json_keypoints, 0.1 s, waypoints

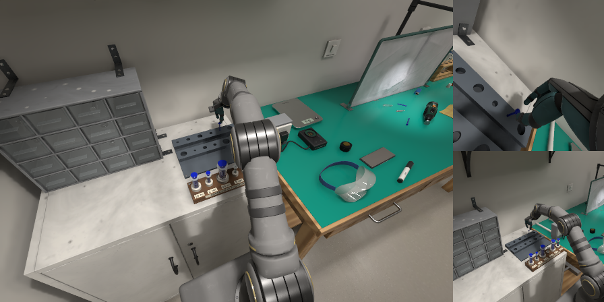R 655 -129 80, 0 0 -100, 100 -1 0, 11, tips 13 23 104, 13 56 106, 5 36 63. Base. Head -24 46. Camera 13 126 603, 63 -28 -72, -41 -91 0
{"arm": {"points": [655.0, -129.1, 199.6, 639.8, -129.3, 79.6, 670.6, -129.6, 79.6], "thumb": [12.6, 22.6, 104.5], "index": [13.2, 55.7, 105.7], "middle": [5.3, 36.3, 62.9]}, "base": [0.0, 0.0, 0.000], "head": [-0.420, 0.803]}

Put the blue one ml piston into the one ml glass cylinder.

{"arm": {"points": [653.9, -129.5, 173.7, 643.2, -129.9, 53.6, 666.0, -130.1, 53.7], "thumb": [12.7, 27.9, 104.5], "index": [13.2, 49.3, 105.7], "middle": [5.5, 36.4, 62.7]}, "base": [0.8, 0.0, 0.000], "head": [-0.411, 0.794]}
